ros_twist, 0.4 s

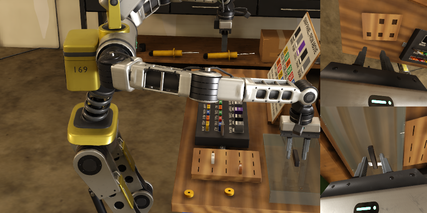R 595 -336 67, 0 0 -100, -99 13 0, 36. L 460 327 168, 0 0 -100, -13 -99 0, 39. Base. Camera 160 -1653 913, 2 89 -46, 100 -2 0

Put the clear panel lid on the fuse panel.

right_twist: {linear: {x: 0.000, y: 0.000, z: -0.011}, angular: {x: 0.00, y: 0.00, z: 0.00}}
right_gripper: {position: 0.036}
left_twist: {linear: {x: 0.000, y: 0.000, z: 0.000}, angular: {x: 0.00, y: 0.00, z: 0.00}}
left_gripper: {position: 0.039}
cmd_vel: {linear: {x: 0.000, y: 0.000}, angular: {z: 0.000}}
